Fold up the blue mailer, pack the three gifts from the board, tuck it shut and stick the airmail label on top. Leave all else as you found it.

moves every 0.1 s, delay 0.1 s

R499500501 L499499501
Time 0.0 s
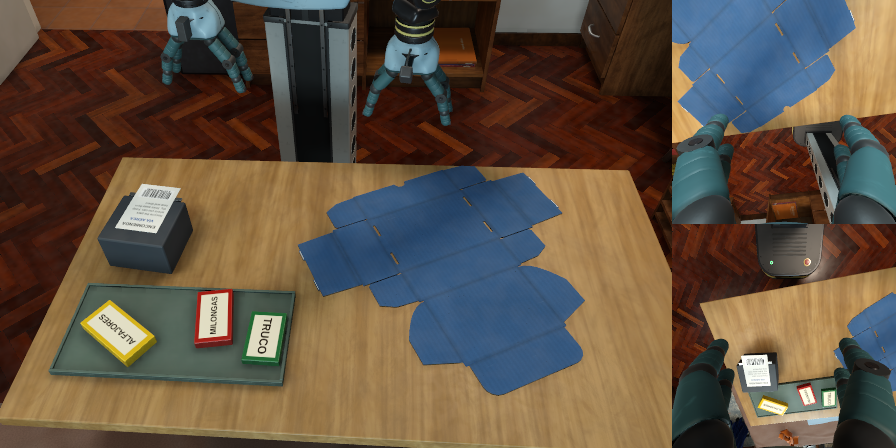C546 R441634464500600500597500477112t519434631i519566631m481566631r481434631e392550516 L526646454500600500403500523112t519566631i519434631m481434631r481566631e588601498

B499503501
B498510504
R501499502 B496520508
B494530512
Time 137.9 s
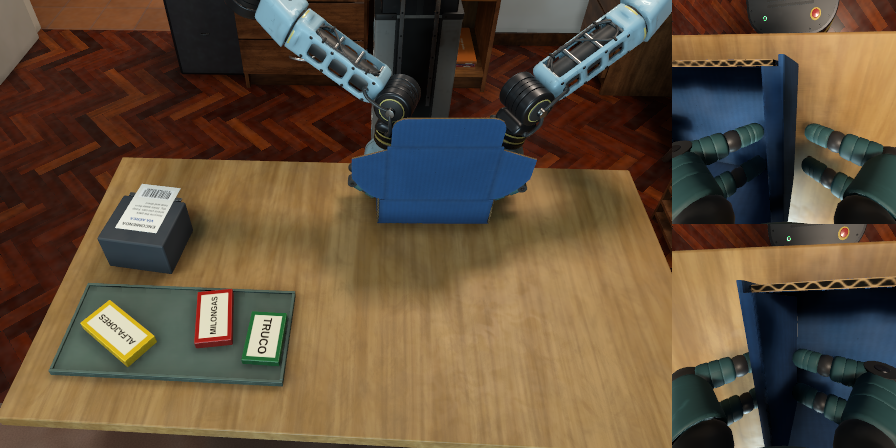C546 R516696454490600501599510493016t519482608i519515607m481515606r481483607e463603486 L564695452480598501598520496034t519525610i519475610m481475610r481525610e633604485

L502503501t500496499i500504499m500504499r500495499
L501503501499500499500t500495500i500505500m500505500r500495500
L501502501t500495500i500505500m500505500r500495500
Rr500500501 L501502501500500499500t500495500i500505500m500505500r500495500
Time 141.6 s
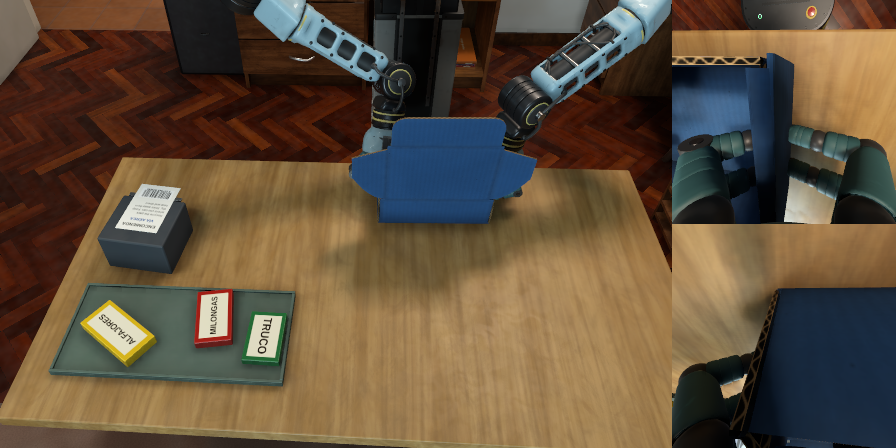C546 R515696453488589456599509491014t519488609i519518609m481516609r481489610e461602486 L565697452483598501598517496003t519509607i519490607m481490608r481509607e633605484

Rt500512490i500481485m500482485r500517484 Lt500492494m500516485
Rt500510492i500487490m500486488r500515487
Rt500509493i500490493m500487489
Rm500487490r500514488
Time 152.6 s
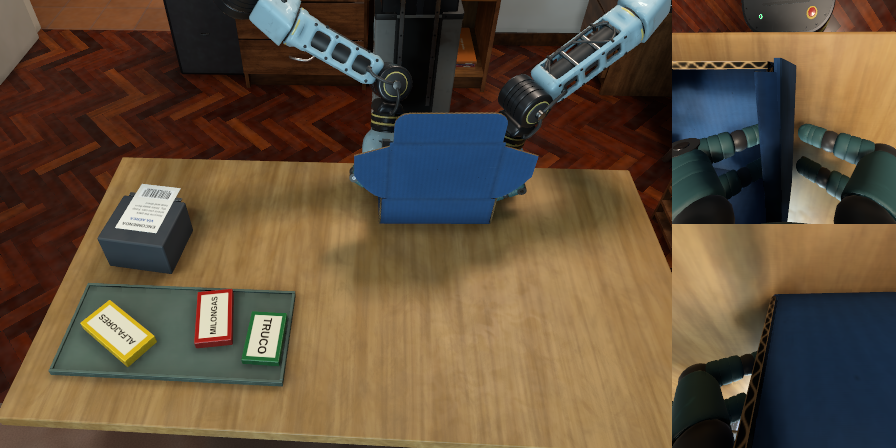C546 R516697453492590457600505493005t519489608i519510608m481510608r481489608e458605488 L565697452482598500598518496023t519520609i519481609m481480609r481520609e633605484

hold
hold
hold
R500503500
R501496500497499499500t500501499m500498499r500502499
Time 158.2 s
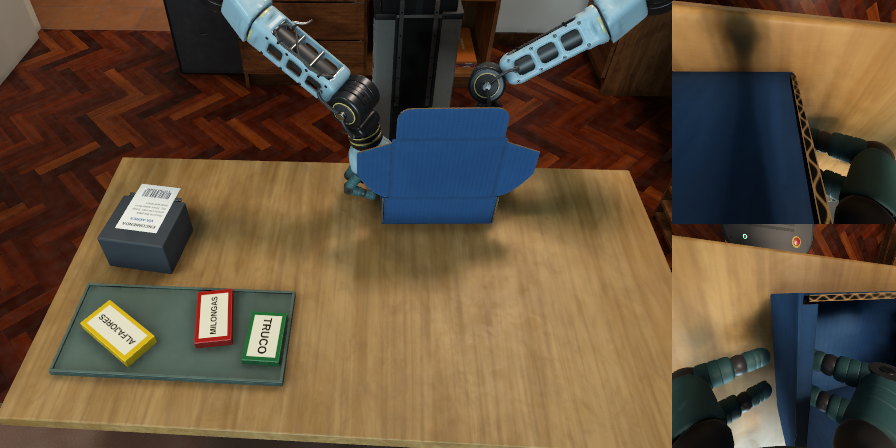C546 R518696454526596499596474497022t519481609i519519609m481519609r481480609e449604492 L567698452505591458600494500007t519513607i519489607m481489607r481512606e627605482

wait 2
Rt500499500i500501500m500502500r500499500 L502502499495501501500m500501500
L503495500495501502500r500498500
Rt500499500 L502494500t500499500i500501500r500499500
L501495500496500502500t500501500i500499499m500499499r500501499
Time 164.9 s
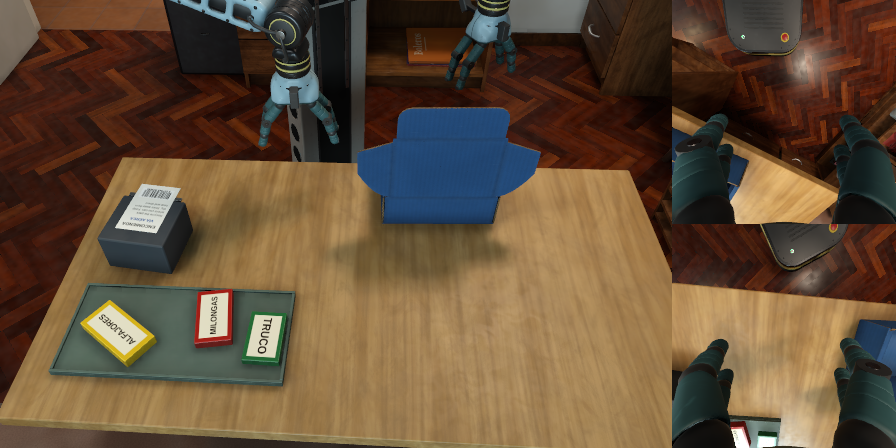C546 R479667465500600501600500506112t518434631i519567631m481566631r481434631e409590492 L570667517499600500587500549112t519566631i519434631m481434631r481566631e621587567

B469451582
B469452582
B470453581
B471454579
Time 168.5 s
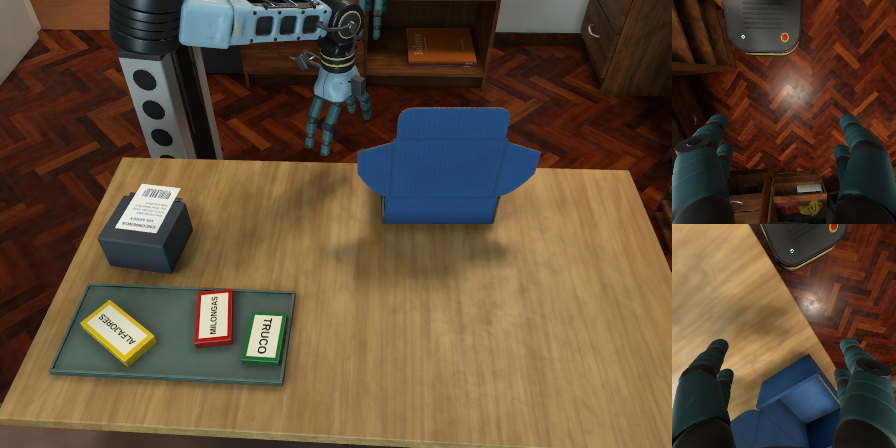C546 R497667469500600500560500580112t518434631i519567631m481566631r481434631e433590433 L517667573500600500519500598112t519566631i519434631m481434631r481566631e508587645

B494492515
B494492514
B494492514
B495493514
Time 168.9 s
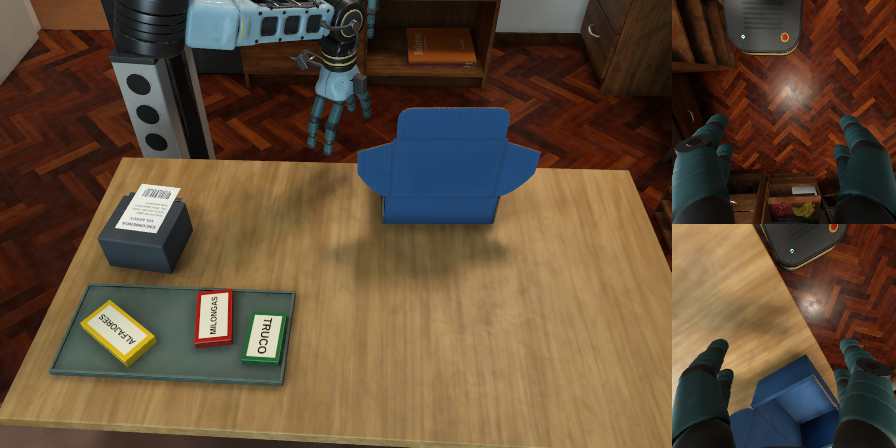C546 R497667470500600500557500582112t518434631i519567631m481566631r481434631e435590431 L513667574500600500515500599112t519566631i519434631m481434631r481566631e501587646

B495493513
B495493512
B495494511
B496495510
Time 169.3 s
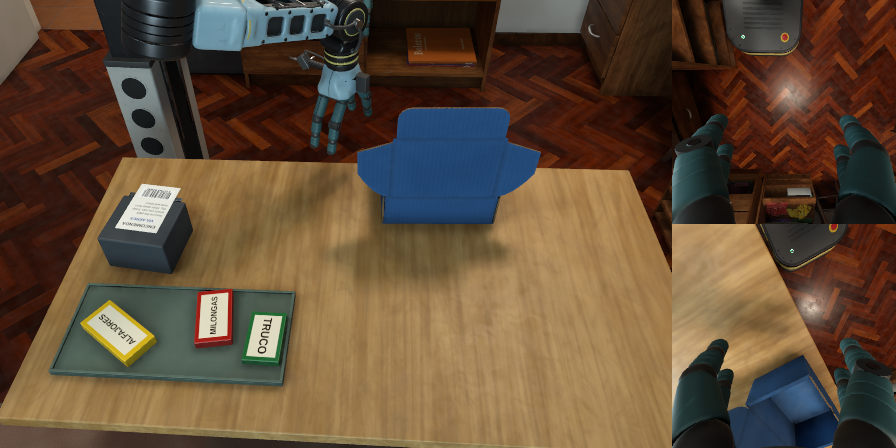C546 R498667471500600500553500585112t518434631i519567631m481566631r481434631e437590429 L510667575500600500511500599112t519566631i519434631m481434631r481566631e495587646

B497495509
B497495507
B497496506
B498497505
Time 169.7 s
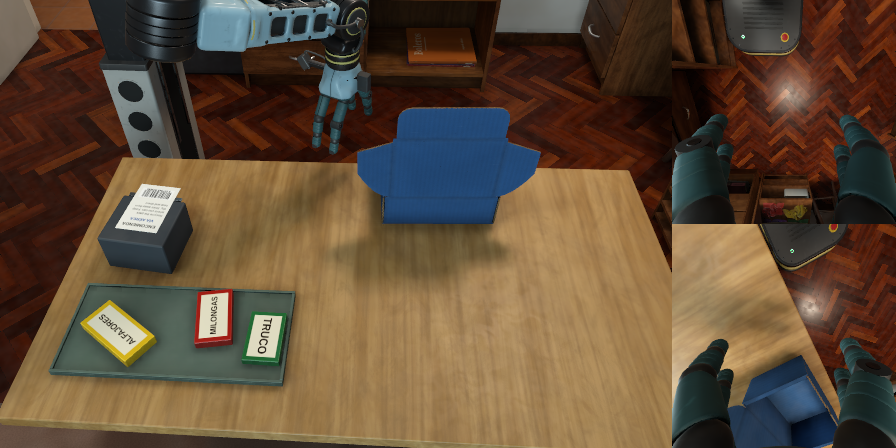C546 R499667471500600500551500586112t518434631i519567631m481566631r481434631e439590428 L508667576500600500508500600112t519566631i519434631m481434631r481566631e490587646

B498498504
B499499503
hold
hold
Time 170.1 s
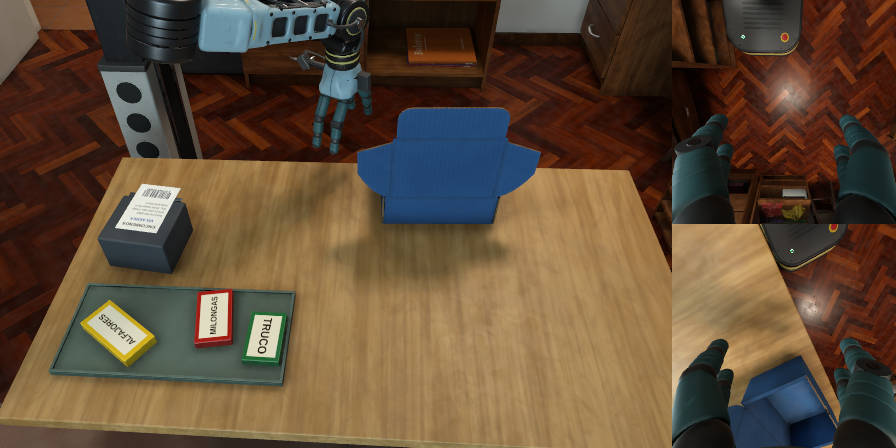C546 R499667471500600500550500586112t518434631i519567631m481566631r481434631e440590428 L506667576500600500507500600112t519566631i519434631m481434631r481566631e488587647

hold
hold
hold
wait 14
R495500498500507500500t500502500i500497500m500498500r500503500 Lt500498500i500503500m500503500r500498500
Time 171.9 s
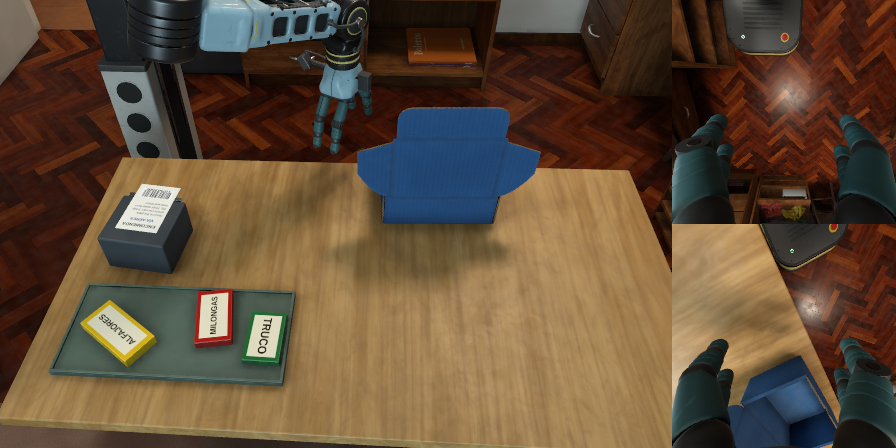C546 R499667471500600500550500586112t518434631i519567631m481566631r481434631e440590428 L507667576500600500507500600112t519566631i519434631m481434631r481566631e488587647

R490501496500514500500t500503501i500495502m500495502r500505502 Lt500497501i500506502m500505502r500495502
R487501494500519500500t500506502i500490503m500490503r500510503 Lt500494502i500510503m500510503r500490503
R486501493500520500500t500505500i500495500m500496500r500505500 Lt500495500i500505500m500505500r500496500
R486501493500521500500t500503499 Lt500497499m500502499
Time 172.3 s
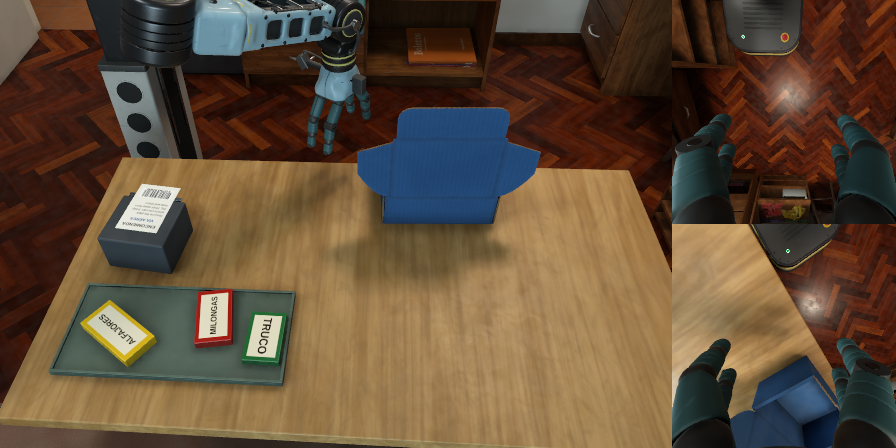C546 R496667470500600501561500579109t518437632i519562632m481562632r481438632e437591427 L507667576500600500507500600108t519563632i519438632m481438632r481562632e488587647

R485502493500521500500t500502499m500500498r500501498 Lt500498499i500501498m500500498r500500498
R486502493499521500500t500503499i500498499m500498499r500502499 Lt500497499i500503499m500502499r500498499
R486502493499521500500t500504500i500496500m500497500r500504500 Lt500496500i500504500m500504500
R486501493500521500500t500504500i500496500m500496500r500505500 Lt500495500i500505500m500504500r500496500
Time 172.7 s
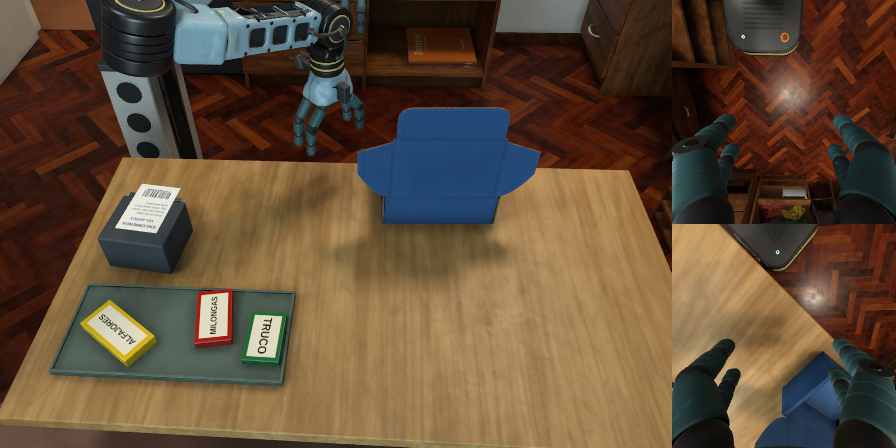C546 R492668467500600501580500561101t518442631i519559631m481559631r481442631e430593425 L507667576500600500507500600100t519559631i519442631m481441631r481559632e488587647

R486501493500521500500t500505500i500496500m500496500r500505500 Lt500495500i500505500m500504500r500496500
R485501493500521500500t500505500i500496500r500505500 Lt500495500i500505500m500504500r500496500
R484501491499520500500t500505500i500496500m500496500r500505500 Lt500495500i500505500m500504500r500496500
R481502488500519500500t500505500i500496500m500496500r500505500 Lt500495500i500505500m500504500r500496500
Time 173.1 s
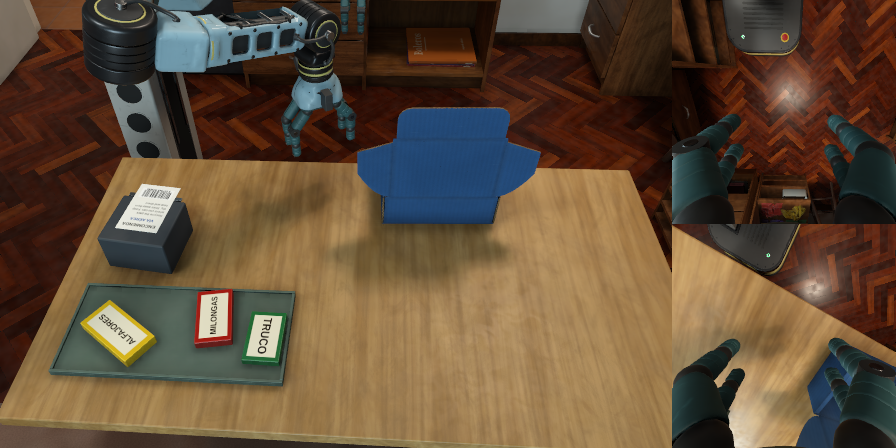C546 R487669465500600500593500538090t518447631i519554631m481554632r481447631e424595425 L507667576500600500507500600088t519552631i519448631m481446631r481554632e488587647

R478502485500518500500t500505500i500496500m500491500r500505500 Lt500495500i500505500m500504500r500491500
R472502478500516500500t500505500i500496500m500496500r500505500 Lt500495500i500505500m500504500r500496500
R465501470499512501500t500504500i500496500m500497500r500505500 Lt500495500i500505500m500504500r500491500
R457500459499504501500i500496500m500496500e433519517 Lt500495500i500505500m500504500r500496500
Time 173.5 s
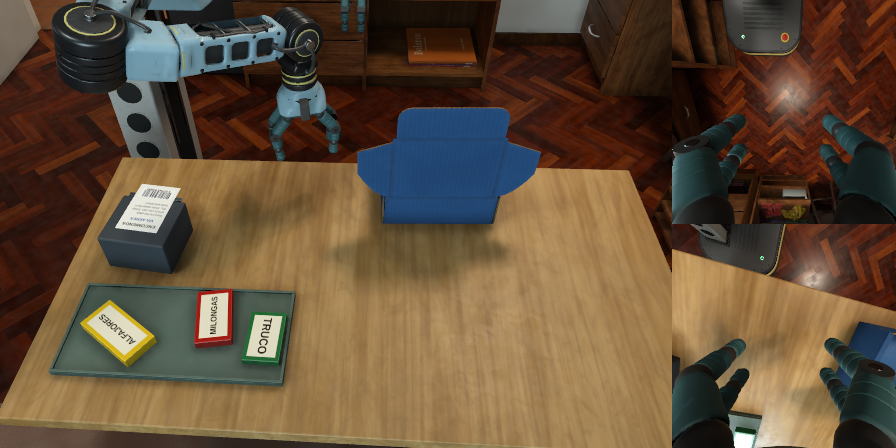C546 R479669459501600500599499516080t518453631i519550631m481548632r481453631e412599425 L507667576500600500507500600077t519547631i519453631m481450631r481548632e488587647

R450500450499496500500i500496500e427517527 Lt500495500i500505500m500510500
R447500445500488500500i500499500m500501500e430512533 Lt500495500i500505500m500504500r500496500
R446499443499483501500t500505500i500494500m500496500r500507500e441503534 Lt500495500i500505500m500509500
R446499442499481501500t500501500i500498500m500499500r500501500e452497533 Lt500495500i500505500m500504500r500496500
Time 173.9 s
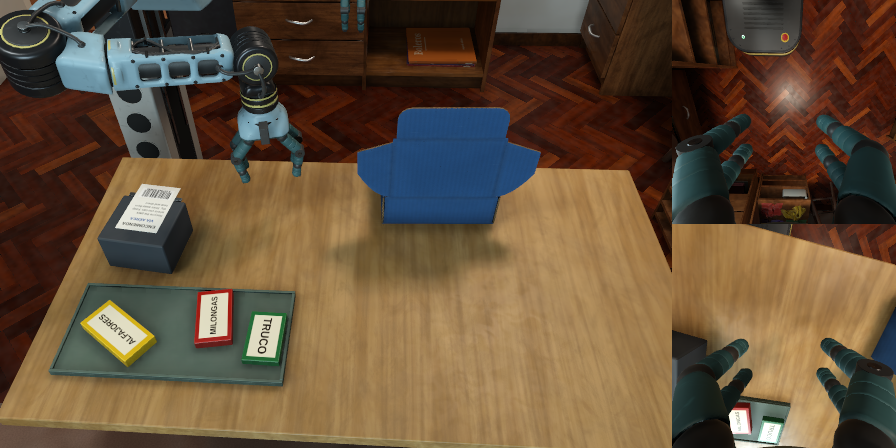C546 R463670443501600501599499517074t518455631i519546631m481545632r481456631e387604434 L506667576500600500507500600066t519541631i519458631m481457631r481544632e488587647

R446499442499481501500t500503500i500495500m500495500r500505500e460494531 Lt500495500i500505500m500504500r500496500
R446499441499481500500t500498500i500501500m500500499r500497500e468494528 Lt500496500i500505500m500505500r500496500
R446499441499480500500i500501500e477493522 Lt500495500i500505500r500490500
R446499441499480501500e484494516 Lt500496500i500505500m500505500r500495500
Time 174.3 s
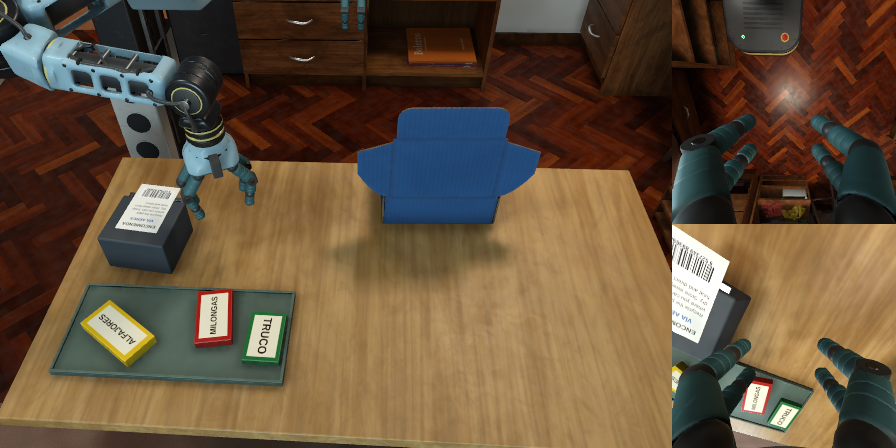C546 R444669423501600501592499538068t518458631i519543631m481543631r481459631e371603446 L507667576500600500507500600055t519535631i519464631m481462631r481539632e488587647

R447498441499480501500e490494510 Lt500495500i500505500m500505500r500495500
R447498441499481501500e495496505 Lt500496500i500505500m500505500r500495500
R447498441499481500500e499498501 Lt500495500i500505500m500505500r500495500
R447499442498481500500 Lt500495500i500505500m500505500r500495500
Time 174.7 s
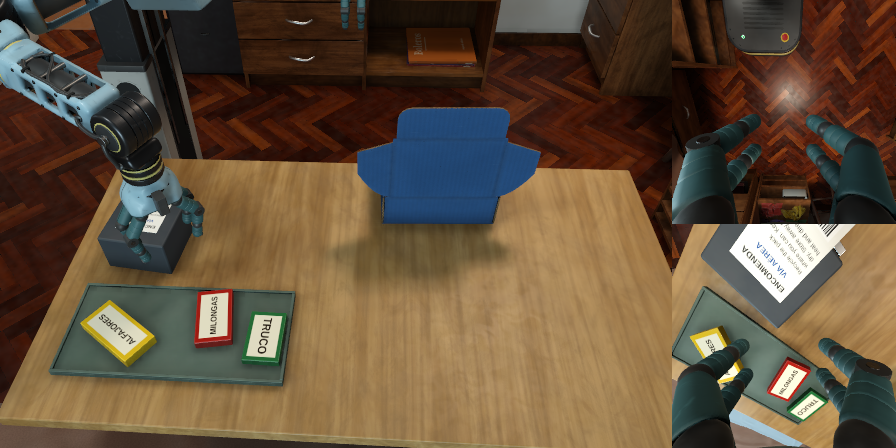C546 R425669402500600501581499559071t518456631i519544631m481544631r481456631e367602451 L507667576500600500507500600045t519530631i519469631m481467631r481533632e488587647

R450501445498481500500 Lt500495500i500505500m500505500r500494500
R462511456498485501500 Lt500496500i500505500m500506500r500494500
R477519469499490501500 Lt500497500i500505500m500506500r500494500
R490517483499494501500 Li500503499m500503499r500496499
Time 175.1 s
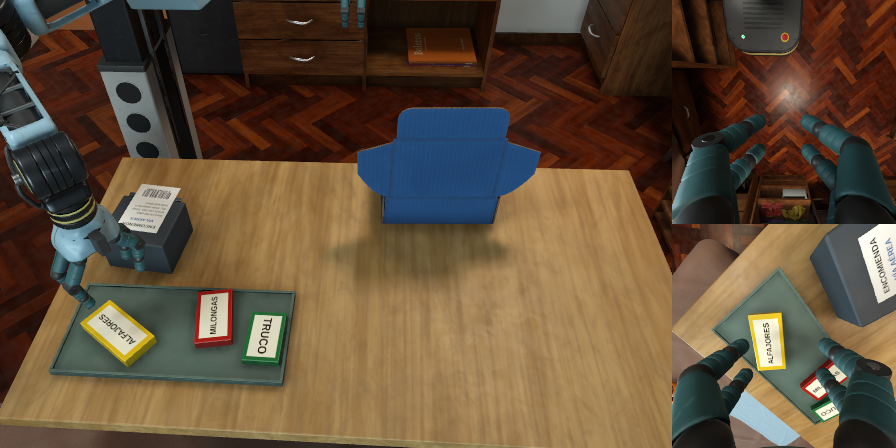C546 R407670383501600501566499575071t518456631i519544631m481544631r481456631e369602448 L506667576500600500507500600034t519524631i519474631m481473631r481527632e488587647

Lt500494499i500508498m500508498r500491498
Lt500499500i500501500m500502500r500499500
Lt500501500
hold
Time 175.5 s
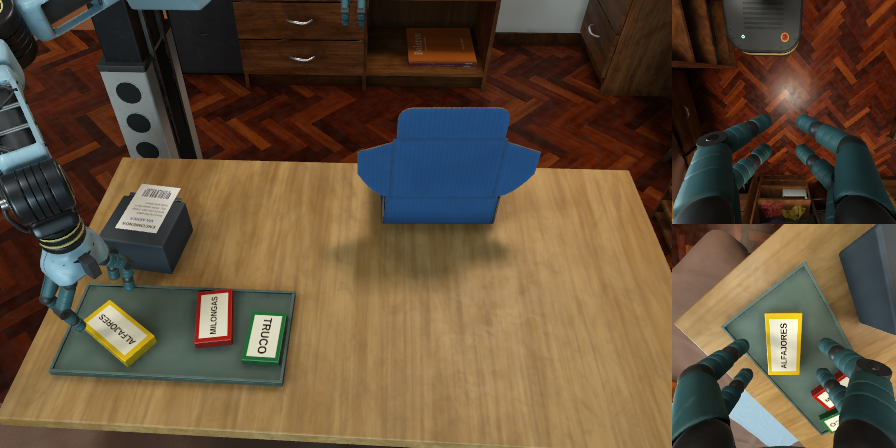C546 R404675379500600501562500578071t518456631i519544631m481544631r481456631e372603446 L507667576500600500507500600023t519520631i519480630m481479630r481520631e488587647

Lr500501500
hold
hold
R500499501
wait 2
R503508498
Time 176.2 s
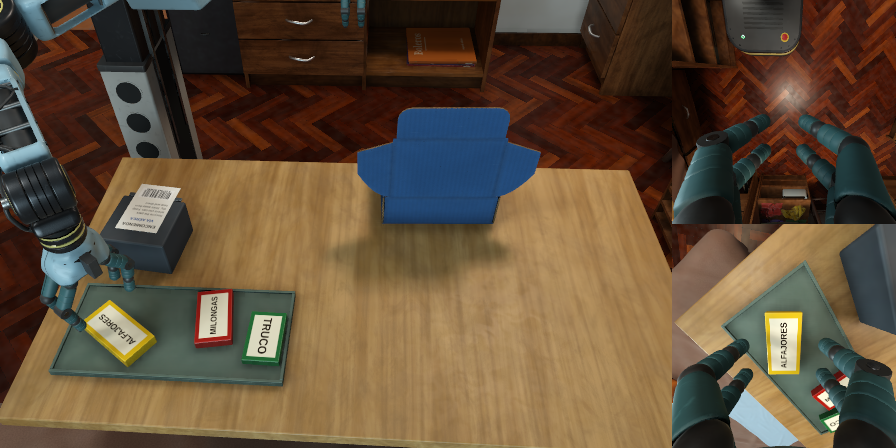C546 R405675379500600500562500578071t518456631i519544631m481544631r481456631e372603446 L507667576500600500507500600028t519523631i519478631m481478631r481522631e488587647

R506517496
R508524494
R508526494499501500500
R506525496
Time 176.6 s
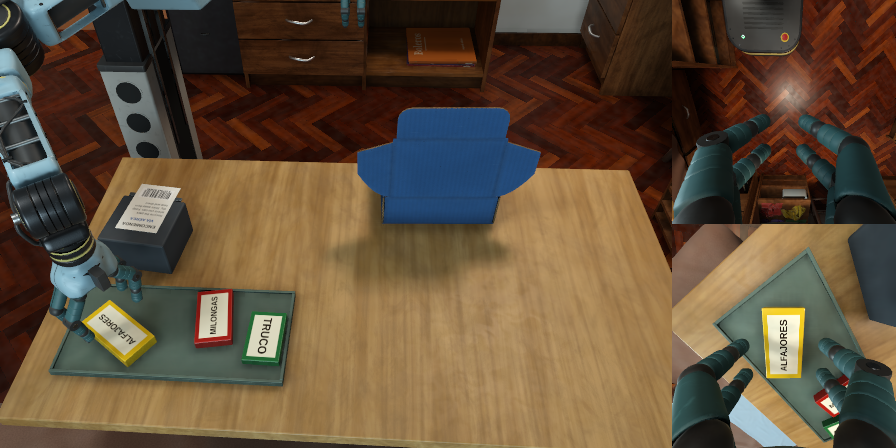C546 R407681377500600500562500578071t518456631i519544631m481544631r481456631e374605444 L507667576500600500507500600028t519523631i519478631m481478631r481522631e488587647

R503524498
R501522500
R500520501e506512498
R500514501
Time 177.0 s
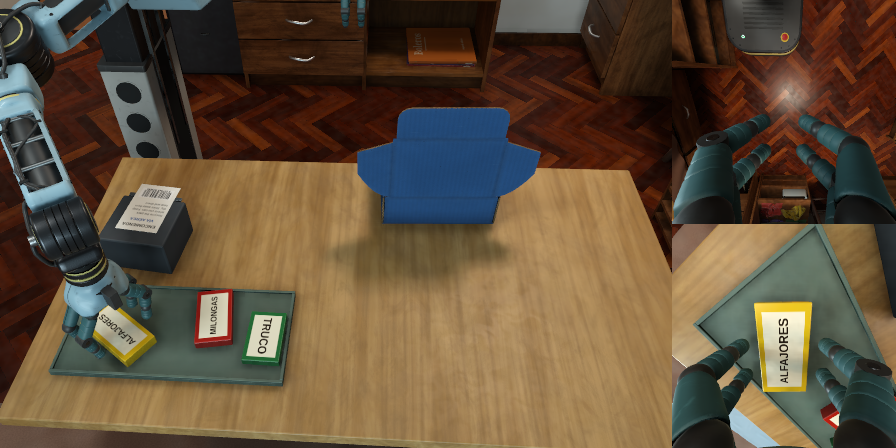C546 R408690376500600500563500578071t518456631i519544631m481544631r481456631e378608441 L507667576500600500507500600028t519523631i519478631m481478631r481522631e488587647

hold
hold
Rt500506500i500495500m500493501r500506500
Rt500512500i500489500m500487501r500512500
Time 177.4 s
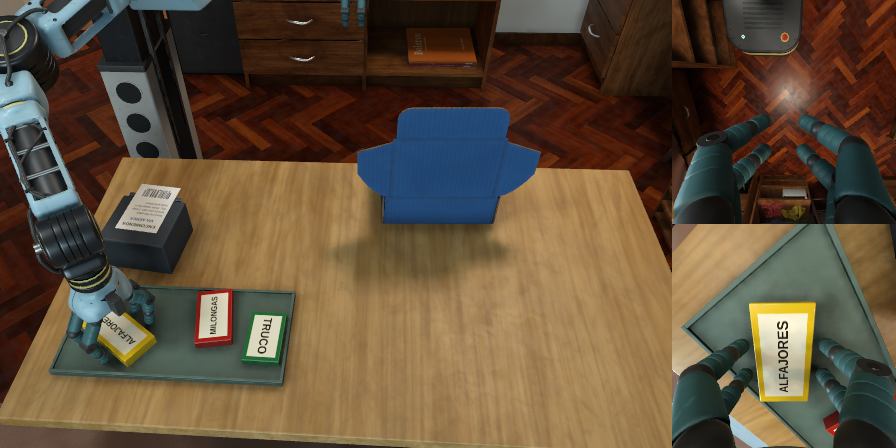C546 R408693376500600500563500578071t518456631i519544631m481544631r481456631e379610441 L507667576500600500507500600028t519523631i519478631m481478631r481522631e488587647

Rt500512500i500489500m500487500
Rt500505500i500490500m500490500r500506500
Rt500501500i500499500m500499500r500501500
Rt500504499i500495499m500494499r500506499
Rt500508498i500490498m500489498r500512498
Rt500510498i500486497m500485497r500515497
Ri500486498r500514498
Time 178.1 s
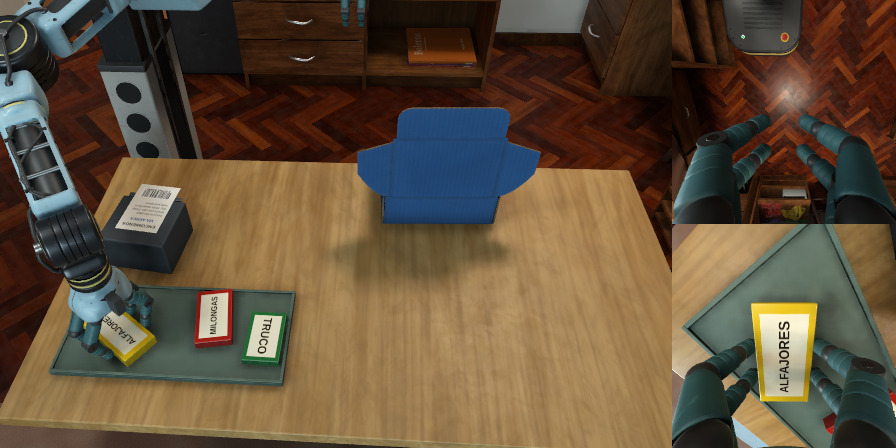C546 R408693376500600500563501578053t519466631i519535631m481535631r481465631e379610441 L507667576500600500507500600028t519523631i519478631m481478631r481522631e488587647

Ri500487498
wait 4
R498498501
hold
hold
hold
R499484501 Lt500499500i500501500m500502500r500499500
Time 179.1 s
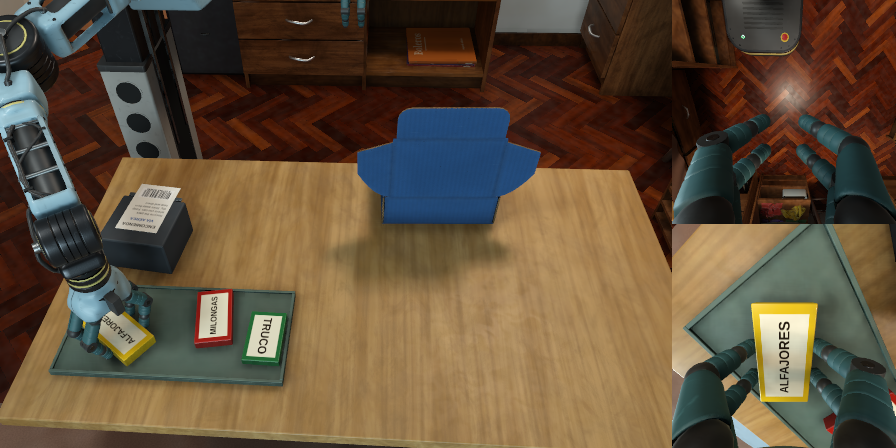C546 R408693376500600500563500578052t519466631i519535631m481535631r481466631e378610442 L507667576500600500507500600028t519523631i519478631m481478631r481522631e488587647

R500467502 Lt500496499i500506498m500507498r500494498
R501452504 Lt500499500i500501500m500501500r500499500
R505446509501502500500
R517451522501507500500
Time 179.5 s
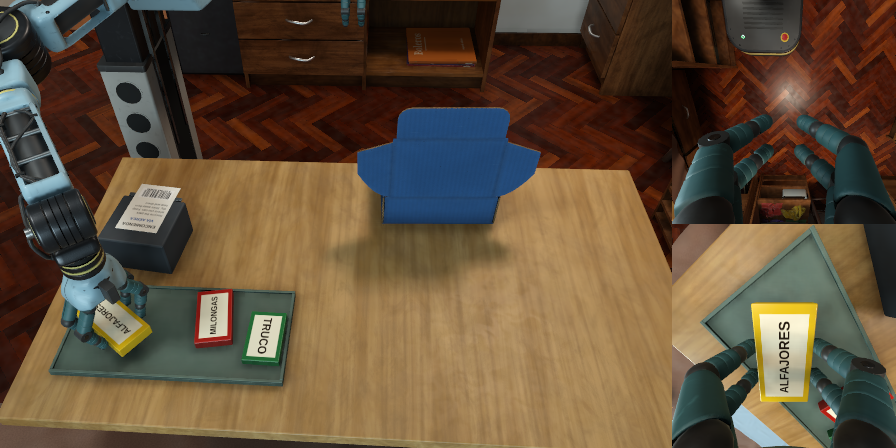C546 R408684376500600499563501578052t519466631i519535631m481535631r481466631e376606443 L507667576500600500507500600023t519520631i519481630m481481630r481519630e488587647

R529461537501511500500e486490511
R540477551500515499500
R546489559500518499500
R548497563501519499500e496502505
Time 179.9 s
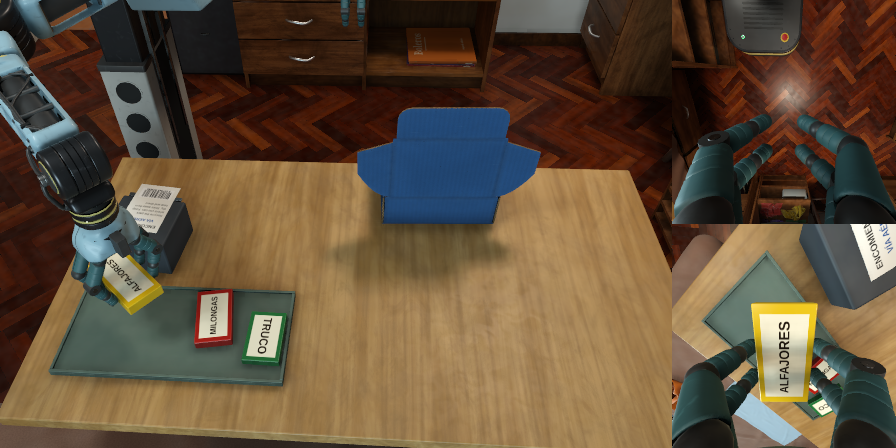C546 R417669387500600499571501570052t519466631i519535631m481534631r481466631e371601447 L507667576500600500507500600025t519521631i519480631m481479631r481521631e488587647

R550500564501519499500e502503499
R550501564501519499500e507505494
R550500564501519499500e512506489
R550500564501519499500e519505483
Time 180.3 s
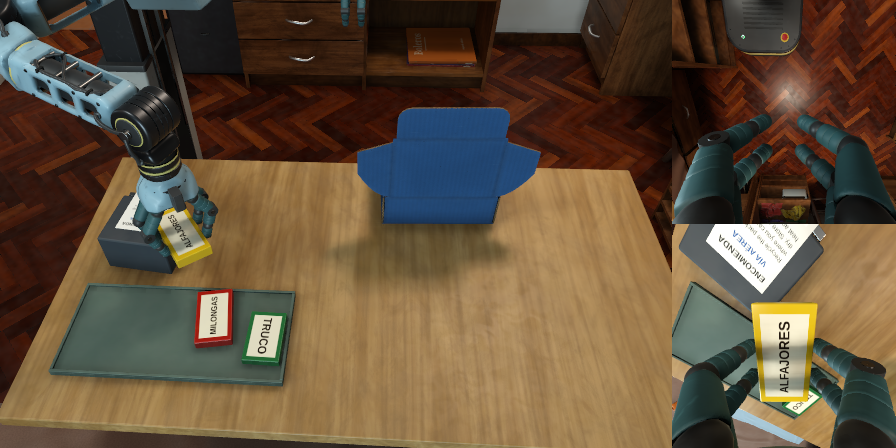C546 R435669408500600499586501552052t519466631i519535631m481534631r481466631e370602447 L507667576500600500507500600025t519521631i519479631m481479631r481521631e488587646

R550499564501519499500e526506478
R550500564501519499500e535504473
R550500564502520499500e544503470
R550499563501519499500e555499468
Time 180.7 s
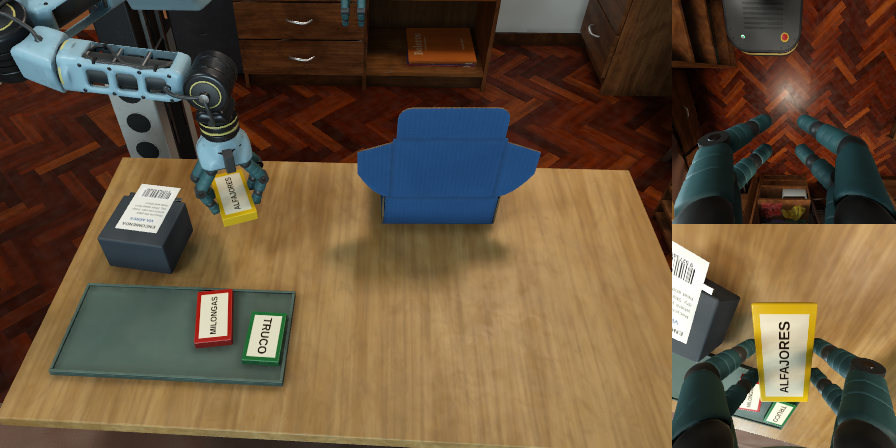C546 R453669430499600499595501530052t519466631i519535631m481534631r481466631e378603440 L507667576500600500507500600025t519521631i519479631m481479631r481521631e488587646

R551499561501518499500e566493468
R556500554501516499500e579486471
R561500545501514499500e588480478
R566500532501511499500
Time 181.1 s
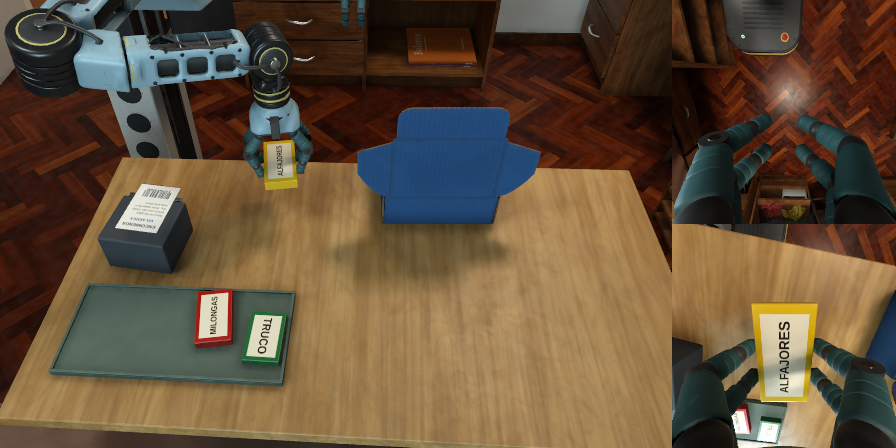C546 R472669450500600499600500508052t519466631i519535631m481534631r481466631e401601428 L507667576500600500507500600025t519521631i519479631m481479631r481521631e488587647

R570500521501508499500
R572500509e579478510
R572500501
R572499496
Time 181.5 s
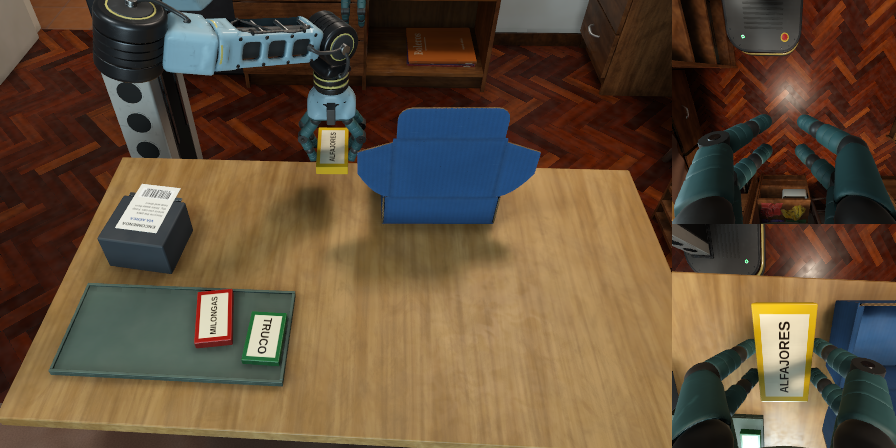C546 R497670458499600500600501497052t519466631i519535631m481534631r481466631e431593425 L507667576500600500507500600025t519521631i519479631m481479631r481521631e488587647

R572499494
R573500494
R572500494e559501537
R564500495
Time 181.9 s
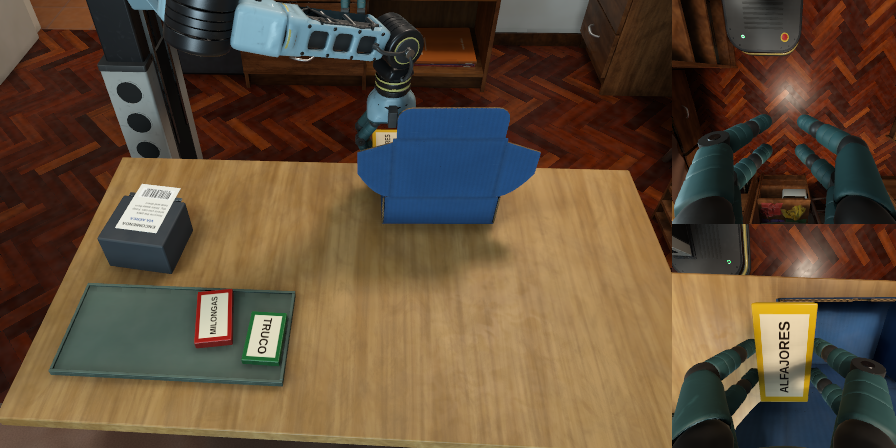C546 R522671455499600500600501497052t519466631i519535631m481534631r481466631e454590433 L507667576500600500507500600025t519521631i519479631m481479631r481521631e488587647

R553499496499500498500
R533498498
hold
hold
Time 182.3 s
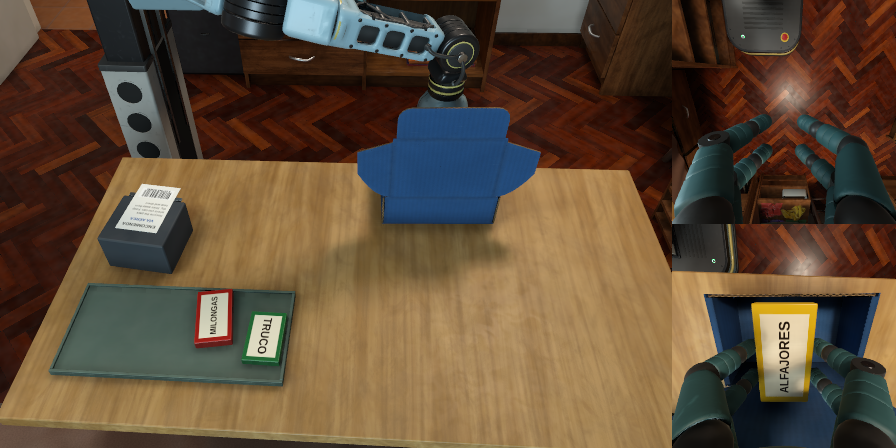C546 R542671454499600501600501497052t519466631i519535631m481534631r481466631e469592445 L507667576500600500507500600025t519521631i519479631m481479631r481521631e488587647

hold
hold
R500511500
R500524499
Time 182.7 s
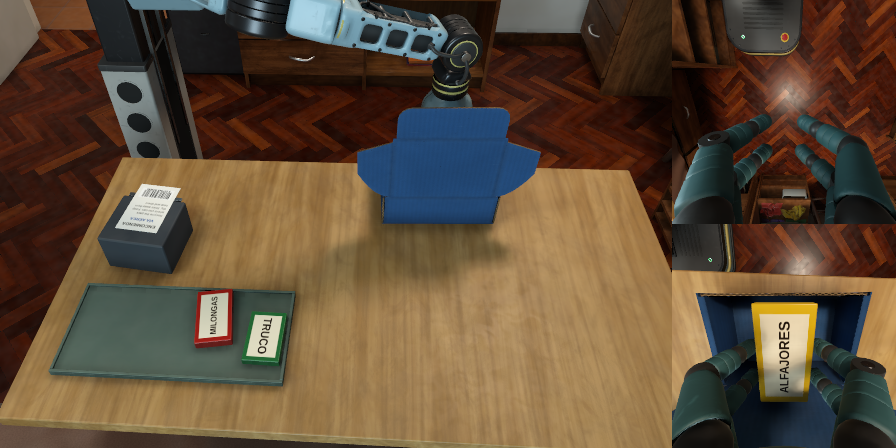C546 R543671453500600500600500497052t519466631i519535631m481534631r481466631e470592445 L507667576500600500507500600025t519521631i519479631m481479631r481521631e488587647

R499536499
R498540499
R498538500
R498534501
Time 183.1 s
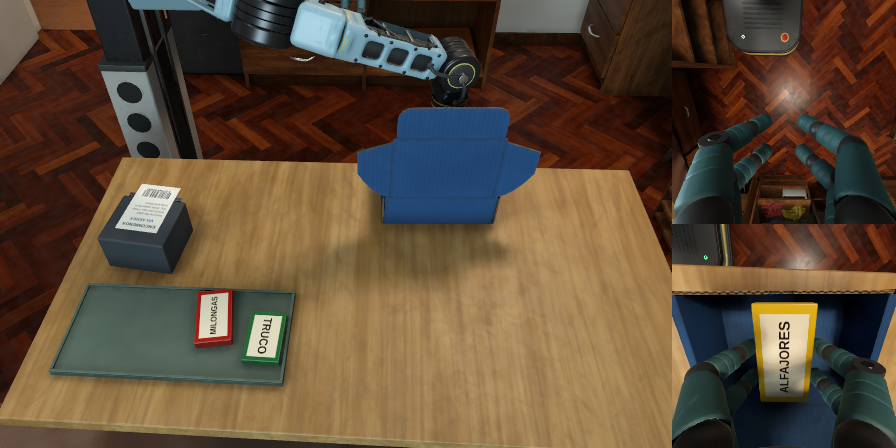C546 R543682453500600500600500497052t519466631i519535631m481534631r481466631e472598448 L507667576500600500507500600025t519521631i519479631m481479631r481521631e488587647

R499527501e507514512
R499520501t500506500i500490499m500490499r500510499
R499511500t500502500i500497500m500497500r500503500
Rt500499500i500501500m500501500r500499500
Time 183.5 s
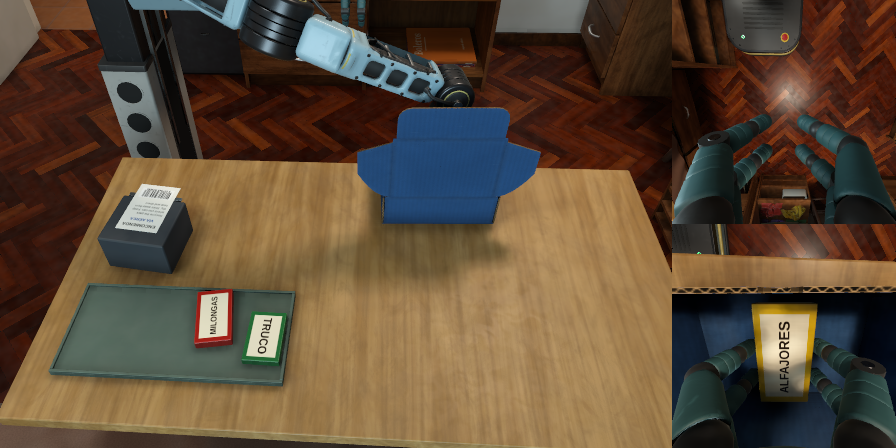C546 R543693453500600500600500497053t519466631i519535631m481535631r481466631e474604451 L507667576500600500507500600025t519521631i519479631m481479631r481521631e488587647

Rt500497500i500503500m500503500r500497500
Rt500495500i500505500m500505500r500495500
Rt500492500i500507500m500507500r500493500
Rt500495500i500505500m500505500
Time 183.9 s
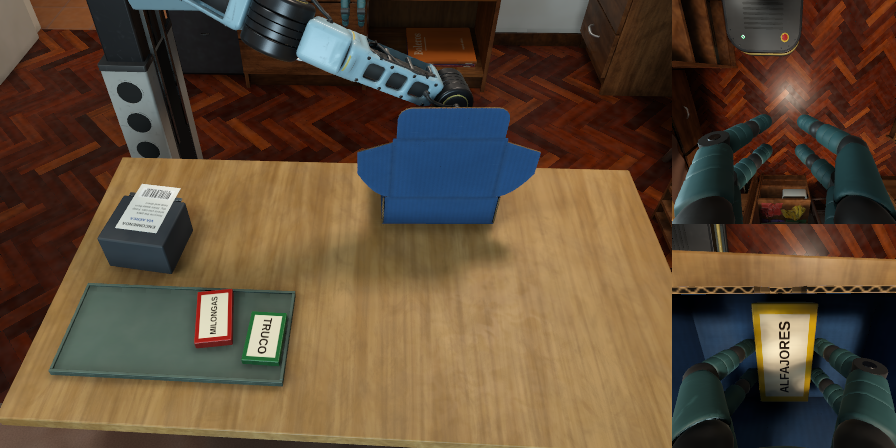C546 R543694453500600500600500497059t519463631i519538631m481538631r481463631e474604451 L507667576500600500507500600025t519521631i519479631m481479631r481521631e488587647

Ri500502500r500497500
hold
hold
R499483502t500498500i500502500m500502500r500498500
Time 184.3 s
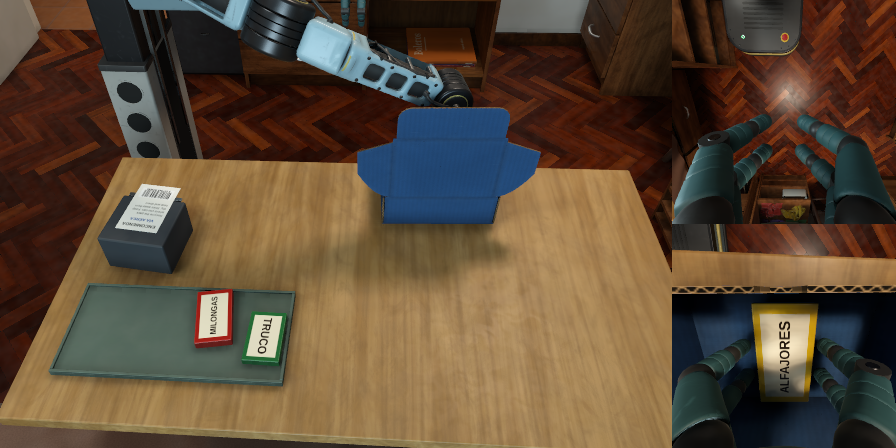C546 R543694453500600500600500497068t518458631i519542631m481542631r481458631e474604451 L507667576500600500507500600025t519521631i519479631m481479631r481521631e488587647

R499468503
R498453503
R494447504
R478451505e479470477 Le501500498
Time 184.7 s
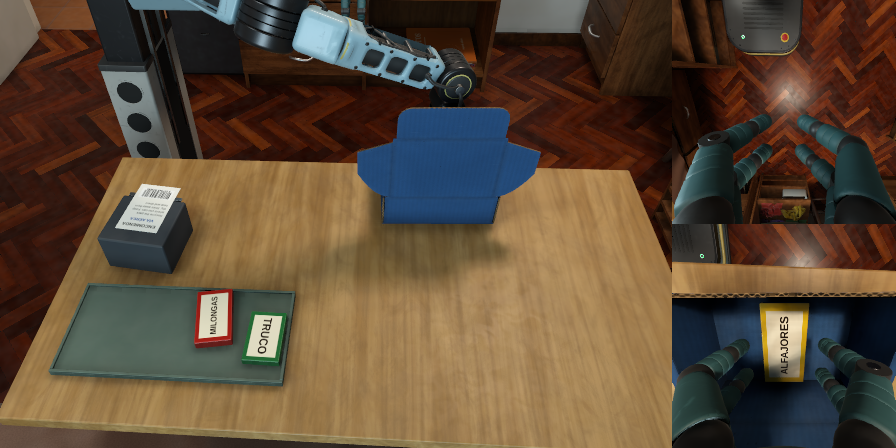C546 R543683454500600500600500497071t518456631i519544631m481544631r481457631e472599448 L507667576500600500507500600025t519521631i519479631m481479631r481521631e488587647

R458460507
R438476507
R427488507
R421496507
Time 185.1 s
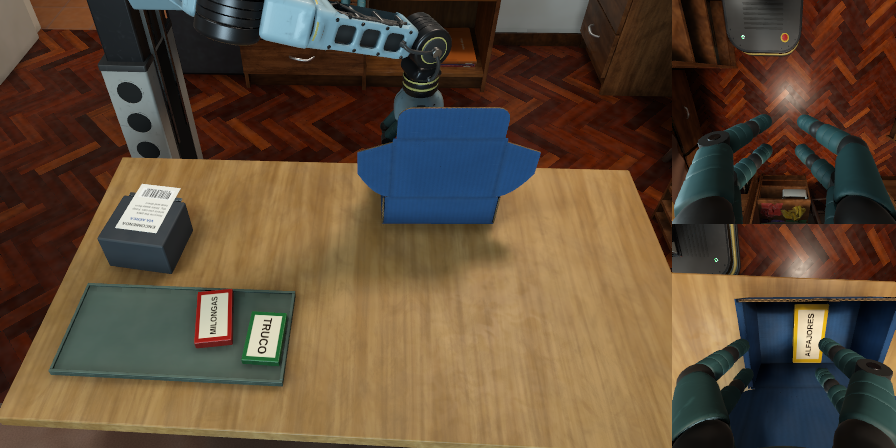C546 R528670456501600499600499497071t518456631i519544631m481544631r481456631e460590437 L507667576500600500507500600025t519521631i519479631m481479631r481521631e488587647

R420498508
R419499506
R420499501
R423499490
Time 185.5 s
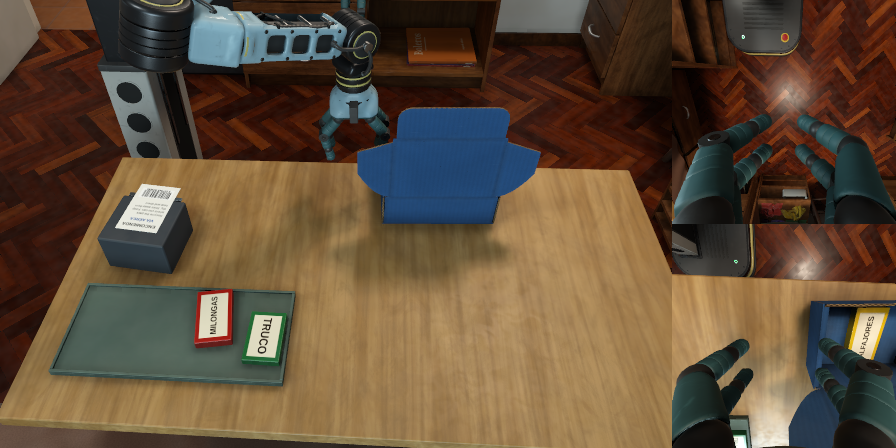C546 R500670458502600499600498497071t518456631i519544631m481544631r481456631e437592427 L507667576500600500507500600025t519521631i519479631m481479631r481521631e488587647

R427499477501499502500
R437499460500498502500
R447499446500497502500e424518517
R456499436500496501500
